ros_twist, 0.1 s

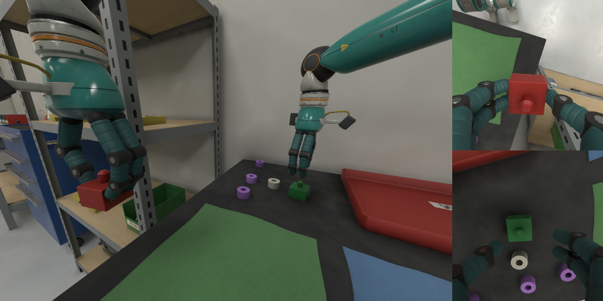R 583 -157 95, -1 2 -100, -81 58 2, 60, tips 0 -39 145, 12 38 146, -12 38 146. L 376 194 139, -1 0 -100, 17 99 0, 38, tips 0 28 145, 12 -28 146, -12 -28 147. Base. Head 5 15. Camera 201 8 235, 96 8 -26, 9 -100 0

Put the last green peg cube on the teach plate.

right_twist: {linear: {x: 0.045, y: -0.011, z: -0.059}, angular: {x: 0.00, y: 0.00, z: 0.00}}
right_gripper: {position: 0.060}
right_thumb: {thumb_x: 0.000, thumb_y: 0.000, thumb_z: 0.000}
right_index: {index_x: 0.000, index_y: 0.000, index_z: 0.000}
right_middle: {middle_x: 0.000, middle_y: 0.000, middle_z: 0.000}
left_twist: {linear: {x: 0.000, y: 0.000, z: 0.000}, angular: {x: 0.00, y: 0.00, z: 0.00}}
left_gripper: {position: 0.023}
left_thumb: {thumb_x: 0.000, thumb_y: 0.000, thumb_z: 0.000}
left_index: {index_x: 0.000, index_y: 0.000, index_z: 0.000}
left_middle: {middle_x: 0.000, middle_y: 0.000, middle_z: 0.000}
cmd_vel: {linear: {x: 0.000, y: 0.000}, angular: {z: 0.00}}
head: {pan: 0.00, tilt: 0.00}
